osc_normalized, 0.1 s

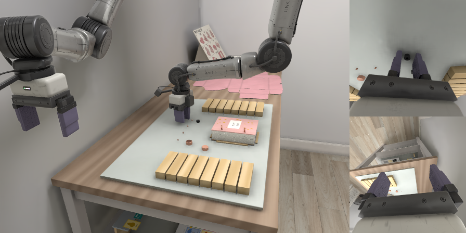R 580 -222 1005, 0 0 -100, 0 -100 0, 94. L 46 -124 800, 0 1 -100, -96 27 0, 28. Base. Camera 949 199 1224, -85 -34 -40, -34 94 -6

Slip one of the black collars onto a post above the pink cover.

[0.000, 0.000, 0.000, 0.000, 0.000, 0.000, -1.00, 0.000, 0.000, -0.011, 0.000, 0.000, 0.000, 1.00, 0.000, 0.000, 0.000]
